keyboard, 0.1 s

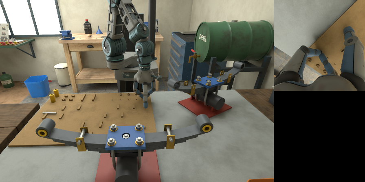R 34 456 809, 0 100 0, -100 0 -1, 0, tips 0 -8 153, 103 0 153, 0 11 154, -105 0 152. Base. Camera 487, -1 46 89, 100 2 0

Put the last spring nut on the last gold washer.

> d1 r5 thumb 0 0 -1 middle 0 -1 -1 ring -1 0 0
